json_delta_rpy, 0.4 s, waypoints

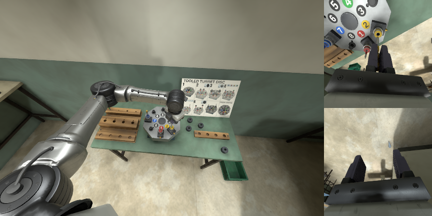R 322 -411 401, 0 0 -100, 62 -79 0, 61. L 497 199 230, 1 0 -100, -18 -98 0, 7. Base. Head 40 54. Camera 217 47 766, 46 38 -80, 64 -77 0

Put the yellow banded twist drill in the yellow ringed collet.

{"right": {"position": {"x": 0.0, "y": -0.1, "z": 0.0}, "rotation": {"roll": -0.1, "pitch": 0.0, "yaw": 0.2}}, "left": {"position": {"x": 5.8, "y": -1.0, "z": -7.6}, "rotation": {"roll": 0.0, "pitch": 0.4, "yaw": -0.4}, "grip": 0.00}, "head": {"pan": -0.9, "tilt": 0.1}}
